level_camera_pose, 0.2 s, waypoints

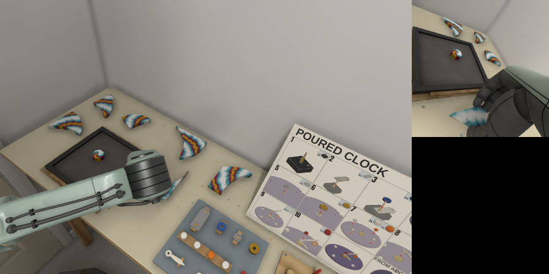R -106 597 358, 0 100 1, -24 -1 97, 35, tips 20 28 148, 31 81 150, 8 83 149, -14 50 69. Base. Camera 666, 8 73 68, 99 -12 0
R474649339500600501476499597035t500500500i500500500m500500500r500500500 B500500500

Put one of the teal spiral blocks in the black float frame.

R470649348500600502500498600020t501509498i499495499m500495499r500501498
